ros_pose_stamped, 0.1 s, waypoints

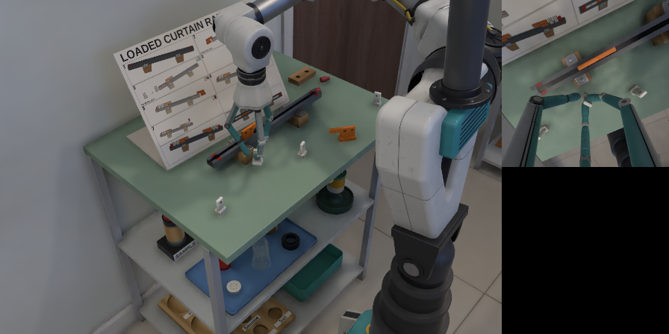R 449 -17 55, 0 0 -100, -88 -47 0, 11, tips 0 -18 199, 8 4 200, -8 4 199. Camera -194 716 864, 50 -56 -66, -77 -64 -4
pose: {position: {x: 0.4493, y: -0.0166, z: 0.0548}, orientation: {x: -0.856, y: 0.517, z: 0.000, w: 0.002}}
gripper: {position: 0.0113}
thumb: {thumb_x: 0.0000, thumb_y: -0.0181, thumb_z: 0.1994}
index: {index_x: 0.0085, index_y: 0.0040, index_z: 0.1996}
middle: {middle_x: -0.0076, middle_y: 0.0043, middle_z: 0.1993}

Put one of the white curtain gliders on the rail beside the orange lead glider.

pose: {position: {x: 0.4717, y: 0.0258, z: 0.0933}, orientation: {x: -0.928, y: 0.372, z: -0.003, w: 0.000}}
gripper: {position: 0.0000}
thumb: {thumb_x: 0.0000, thumb_y: -0.0187, thumb_z: 0.2001}
index: {index_x: 0.0024, index_y: 0.0022, index_z: 0.1984}
middle: {middle_x: -0.0018, middle_y: 0.0033, middle_z: 0.1982}
